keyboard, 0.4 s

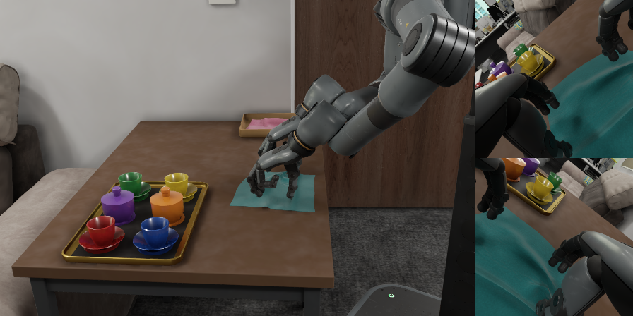R 95 550 1267, -3 100 -6, -99 -3 12, 54, tips 17 11 123, 27 82 125, 6 82 124, -13 40 67. L 66 547 1114, -2 100 6, 96 4 -28, 54, tips 17 -11 123, 27 -82 125, 6 -82 125, -13 -40 67. Base. Camera 584, -2 38 92, 100 4 0

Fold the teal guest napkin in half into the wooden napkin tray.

R> f2 i1 e1 x1 L> a1 f4 s2 e1 l1
